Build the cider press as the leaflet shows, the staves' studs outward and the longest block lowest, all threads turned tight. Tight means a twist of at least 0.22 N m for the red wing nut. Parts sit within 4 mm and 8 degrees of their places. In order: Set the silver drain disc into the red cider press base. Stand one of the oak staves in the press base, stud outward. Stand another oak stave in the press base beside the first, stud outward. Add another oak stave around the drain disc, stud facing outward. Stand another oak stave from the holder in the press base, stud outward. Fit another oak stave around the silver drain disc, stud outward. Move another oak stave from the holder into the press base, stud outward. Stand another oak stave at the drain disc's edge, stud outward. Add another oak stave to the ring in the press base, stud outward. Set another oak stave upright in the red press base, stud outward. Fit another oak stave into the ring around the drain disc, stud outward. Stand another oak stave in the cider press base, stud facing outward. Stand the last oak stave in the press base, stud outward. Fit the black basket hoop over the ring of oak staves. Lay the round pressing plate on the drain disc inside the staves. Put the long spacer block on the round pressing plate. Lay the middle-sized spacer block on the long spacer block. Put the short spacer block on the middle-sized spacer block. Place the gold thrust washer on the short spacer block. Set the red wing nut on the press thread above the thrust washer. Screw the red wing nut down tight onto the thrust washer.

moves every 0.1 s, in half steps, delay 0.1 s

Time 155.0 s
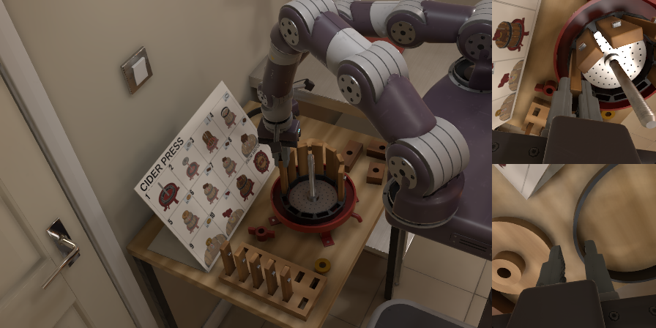C546 R498794561500600500443500582026e539685535 L497763499500600500596500472011e516644471

L502510496
L502510496
L501508499
L501508499
L501506499
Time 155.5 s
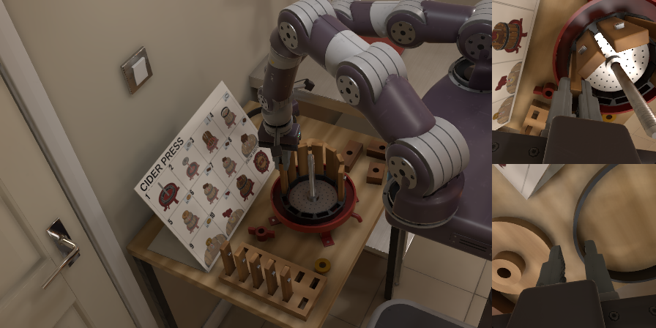C546 R498794561500600500443500582026e539685535 L497766499500600500596500472011e515646472

hold
hold
hold
L502498496500500500517
hold
hold
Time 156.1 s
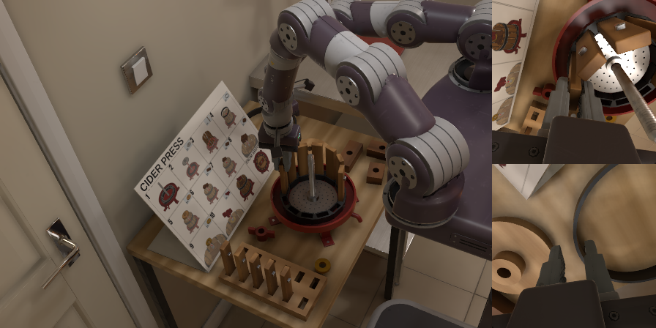C546 R499794561500600500443500582026e539685535 L497766499500600500596500472028e515647472

hold
L501488499
L501468499
L502452496500486500500
L500442489500460500500
